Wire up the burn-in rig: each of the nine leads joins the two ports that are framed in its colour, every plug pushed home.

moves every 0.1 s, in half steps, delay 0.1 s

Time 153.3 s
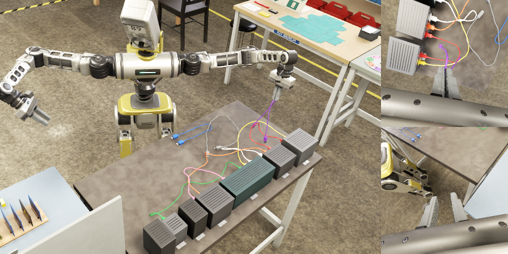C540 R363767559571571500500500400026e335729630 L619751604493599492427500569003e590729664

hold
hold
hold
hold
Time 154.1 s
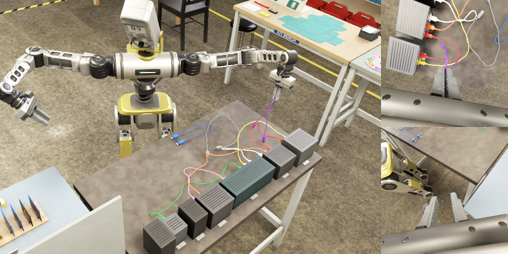C540 R363767559571571500500500400026e335729630 L619751604493599492427500569003e590729664

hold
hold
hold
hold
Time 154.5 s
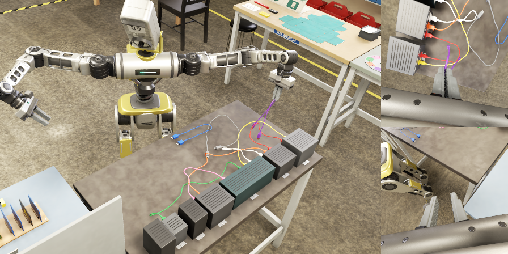C540 R363767559571571500500500400026e335729630 L619751604493599492427500569003e590729664

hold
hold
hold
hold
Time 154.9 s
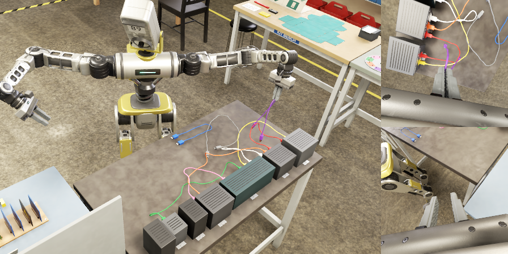C540 R363767559571571500500500400026e335729630 L619751604493599492427500569003e590729664

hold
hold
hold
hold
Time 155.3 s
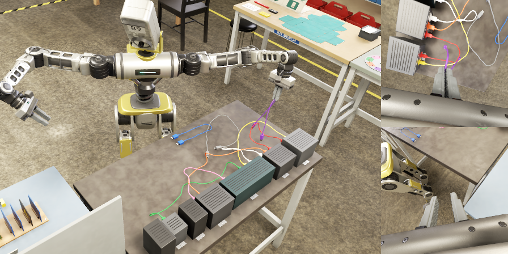C540 R363767559571571500500500400026e335729630 L619751604493599492427500569003e590729664

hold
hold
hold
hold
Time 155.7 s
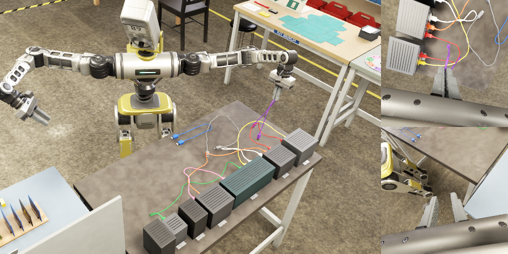C540 R363767559571571500500500400026e335729630 L619751604493599492427500569003e590729664

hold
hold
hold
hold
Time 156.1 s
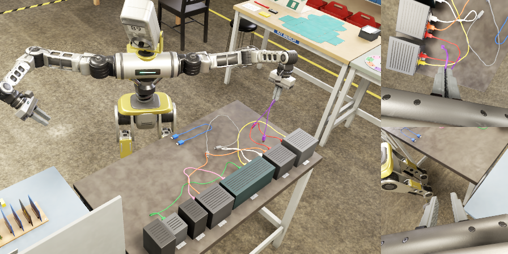C540 R363767559571571500500500400026e335729630 L619751604493599492427500569003e590729664

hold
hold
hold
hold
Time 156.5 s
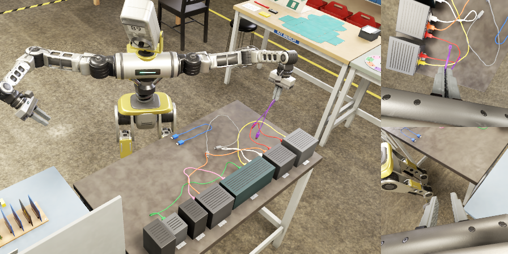C540 R363767559571571500500500400026e335729630 L619751604493599492427500569003e590729664

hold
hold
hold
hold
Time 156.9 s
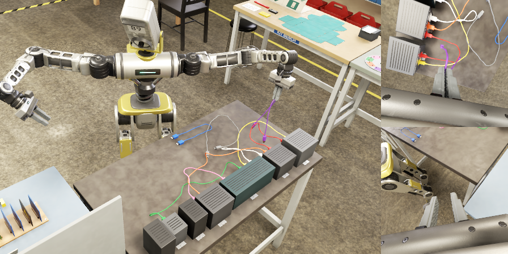C540 R363767559571571500500500400026e335729630 L619751604493599492427500569003e590729664

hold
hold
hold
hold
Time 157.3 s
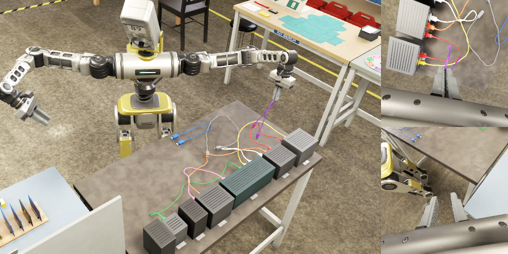C540 R363767559571571500500500400026e335729630 L619751604493599492427500569003e590729664

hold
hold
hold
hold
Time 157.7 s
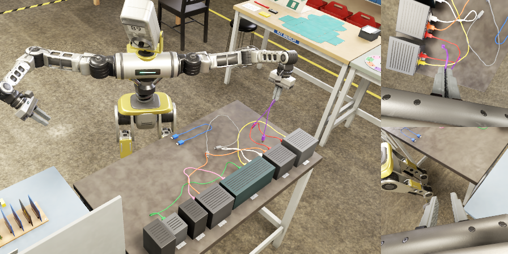C540 R363767559571571500500500400026e335729630 L619751604493599492427500569003e590729664

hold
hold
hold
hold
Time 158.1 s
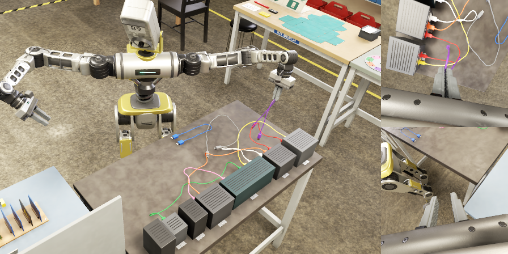C540 R363767559571571500500500400026e335729630 L619751604493599492427500569003e590729664

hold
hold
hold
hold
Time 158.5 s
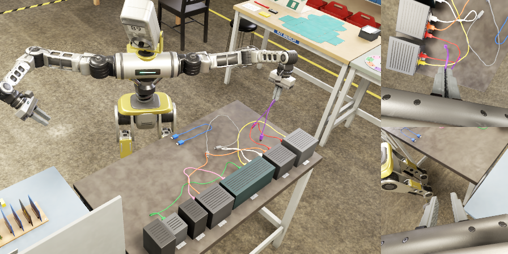C540 R363767559571571500500500400026e335729630 L619751604493599492427500569003e590729664

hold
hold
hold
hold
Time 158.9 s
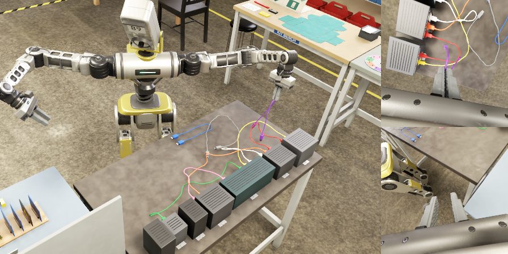C540 R363767559571571500500500400026e335729630 L619751604493599492427500569003e590729664

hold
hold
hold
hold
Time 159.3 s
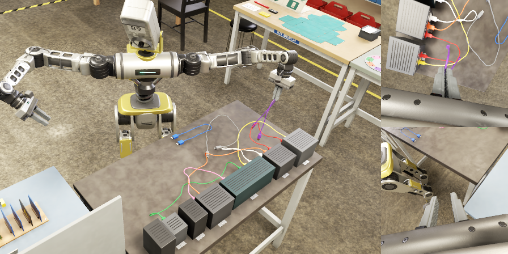C540 R363767559571571500500500400026e335729630 L619751604493599492427500569003e590729664

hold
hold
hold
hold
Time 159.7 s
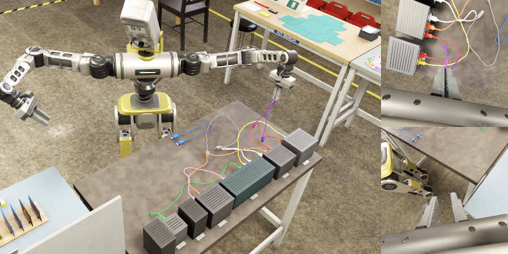C540 R363767559571571500500500400026e335729630 L619751604493599492427500569003e590729664

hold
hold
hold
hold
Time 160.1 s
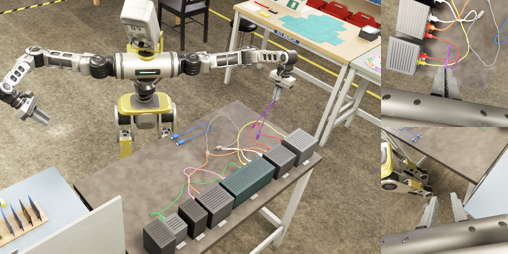C540 R363767559571571500500500400026e335729630 L619751604493599492427500569003e590729664

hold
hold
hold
L499500498
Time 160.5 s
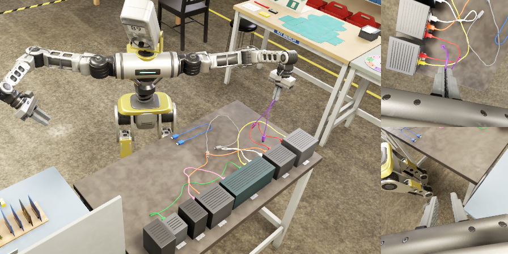C540 R363767559571571500500500400026e335729630 L619751604493599492427500569003e590729664

L485500486500498500500
L470500472
L460498461500496500500
L455498458500494500500
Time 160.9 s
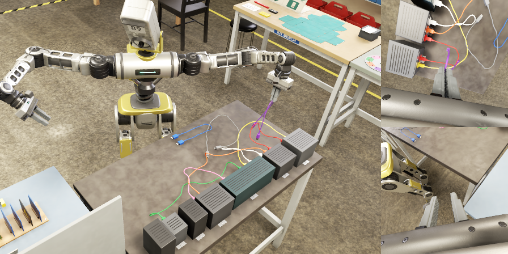C540 R363767559571571500500500400026e335729630 L615751601493599492427500568003e590729663

L452498457501492502500
L455498458501492502500
L469498468500494500500
L481500481
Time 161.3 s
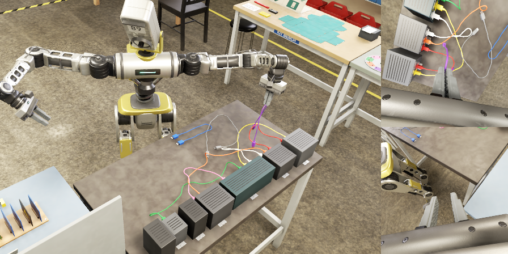C540 R363767559571571500500500400026e335729630 L605750591494600492423500563003e592731656

L488500489498498501500
L488498489
L488498489500498500500
L492502496500496500500e501504496
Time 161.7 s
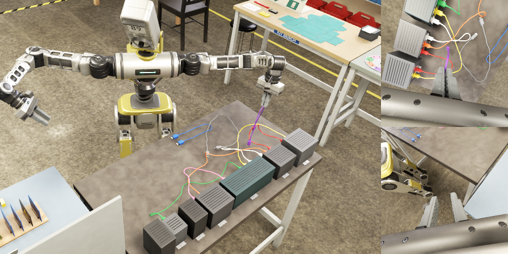C540 R363767559571571500500500400026e335729630 L602750589493599491422500563003e592731655

L496502499501496502500e499504498
L488498489500496500500e501508485
L471496469500496500500e489416512
Re500496500 L458496457500494500500e468340525
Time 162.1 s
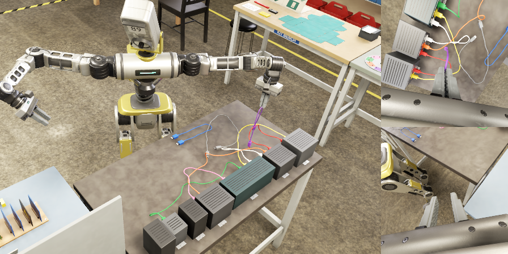C540 R363767559570571500500500400026e335730630 L600750587494599491420500560003e592732654

L443502443499494498500
L419490415503496495500
L401474389
L389484379504504494500
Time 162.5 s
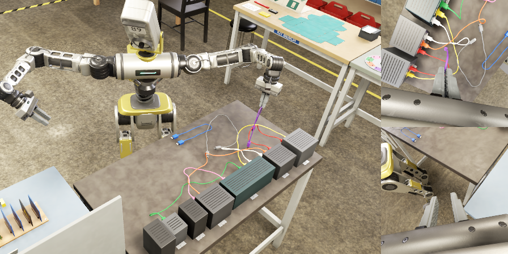C540 R363766559570571500500500400026e335730630 L600751589492599489415499553003e590723661

L398494388
L420504417502508499500
L456508455
hold
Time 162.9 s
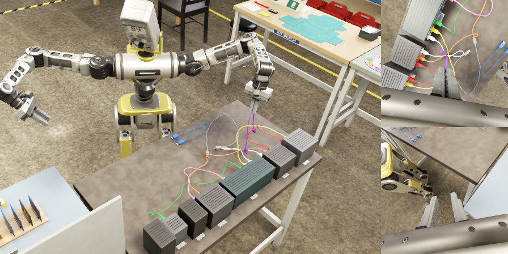C540 R363767559571571500500500400026e335730630 L586749573495600492417500555003e586704651

hold
hold
L500500500
hold
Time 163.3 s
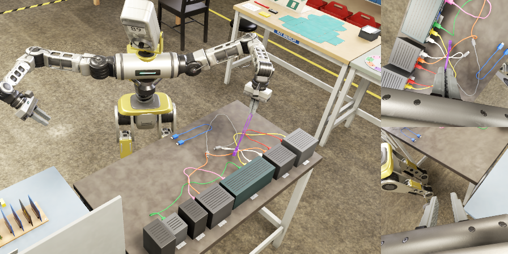C540 R363767559571571500500500400026e335730630 L586749574494599491417500555003e586704650

hold
hold
hold
hold
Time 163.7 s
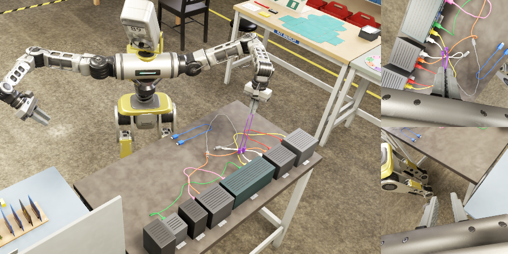C540 R363767559571571500500500400026e335730630 L586749574494599491417500555003e586704650

hold
hold
hold
hold
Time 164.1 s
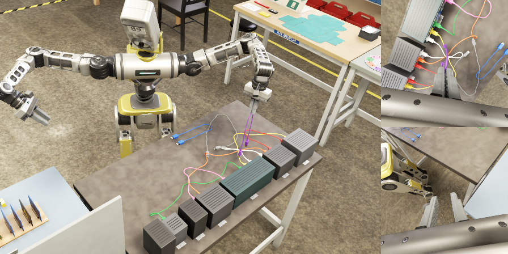C540 R363767559571571500500500400026e335730630 L586749574494599491417500555003e586704650

hold
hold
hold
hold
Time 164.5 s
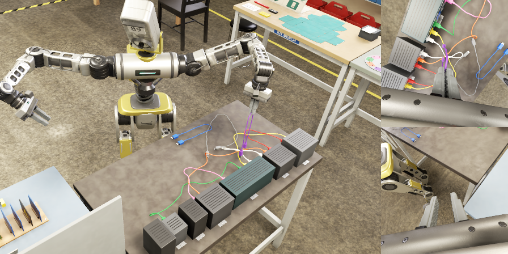C540 R363767559571571500500500400026e335730630 L586749574494599491417500555003e586704650

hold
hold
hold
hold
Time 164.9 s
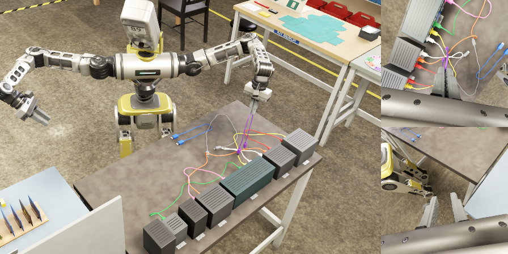C540 R363767559571571500500500400026e335730630 L586749574494599491417500555003e586704650

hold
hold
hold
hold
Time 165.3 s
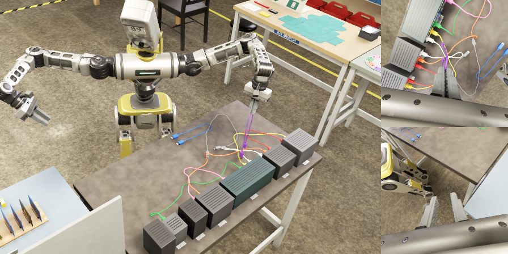C540 R363767559571571500500500400026e335730630 L586749574494599491417500555003e586704650

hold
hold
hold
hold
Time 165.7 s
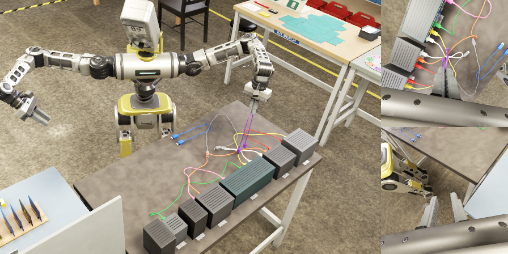C540 R363767559571571500500500400026e335730630 L586749574494599491417500555003e586704650

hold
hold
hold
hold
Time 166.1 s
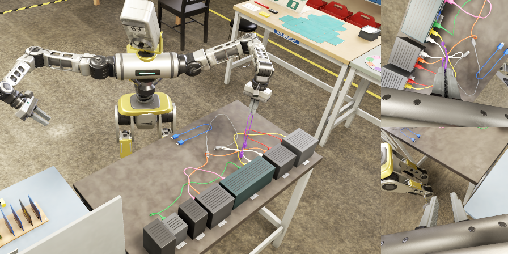C540 R363767559571571500500500400026e335730630 L586749574494599491417500555003e586704650

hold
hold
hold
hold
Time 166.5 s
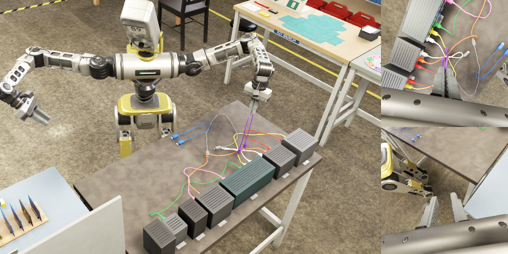C540 R363767559571571500500500400026e335730630 L586749574494599491417500555003e586704650

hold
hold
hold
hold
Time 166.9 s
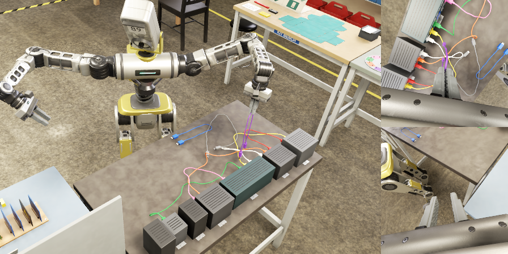C540 R363767559571571500500500400026e335730630 L586749574494599491417500555003e586704650

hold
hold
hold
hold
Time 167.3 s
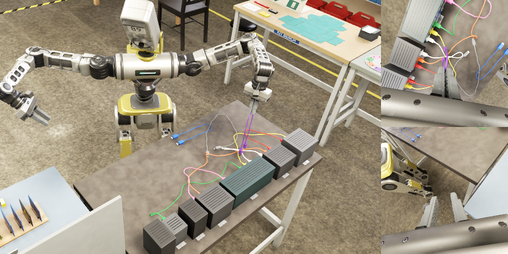C540 R363767559571571500500500400026e335730630 L586749574494599491417500555003e586704650

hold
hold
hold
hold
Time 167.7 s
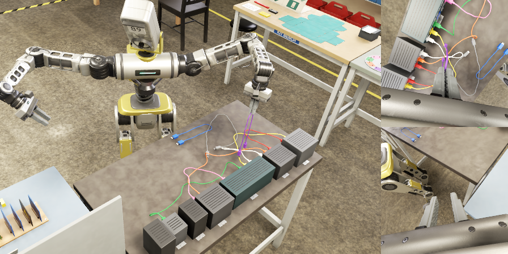C540 R363767559571571500500500400026e335730630 L586749574494599491417500555003e586704650

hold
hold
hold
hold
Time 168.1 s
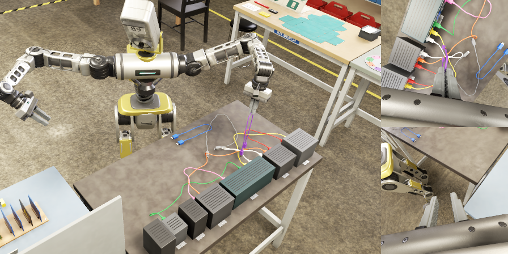C540 R363767559571571500500500400026e335730630 L586749574494599491417500555003e586704650

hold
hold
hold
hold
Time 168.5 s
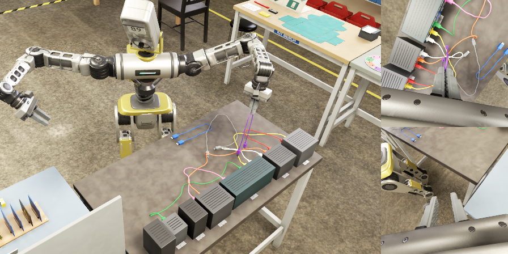C540 R363767559571571500500500400026e335730630 L586749574494599491417500555003e586704650

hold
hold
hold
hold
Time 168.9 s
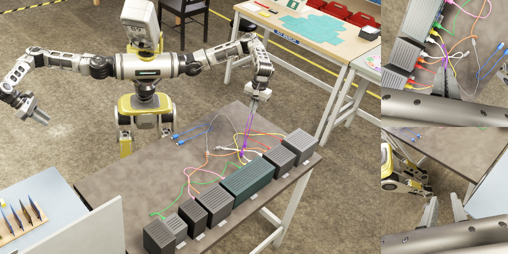C540 R363767559571571500500500400026e335730630 L586749574494599491417500555003e586704650

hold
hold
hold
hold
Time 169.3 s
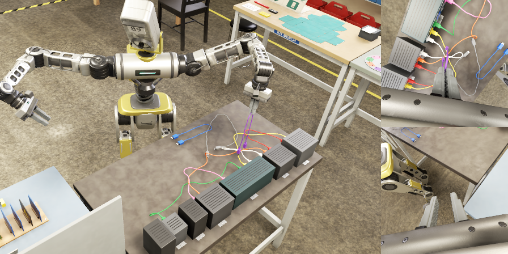C540 R363767559571571500500500400026e335730630 L586749574494599491417500555003e586704650

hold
L482500508500494500500
L461502517500486500500
L443502525500474500500
